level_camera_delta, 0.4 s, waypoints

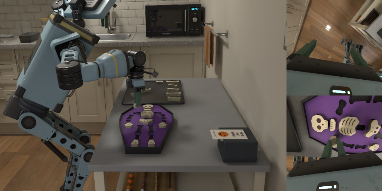R -42 492 1401, 0 100 0, 26 0 -97, 17. L -276 234 2311, 0 100 0, 32 0 -95, 110. Base. Camera 555, -1 31 95, 100 3 0

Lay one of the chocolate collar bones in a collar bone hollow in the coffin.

R496508491500500500495 L500500500500500500500 B500500500
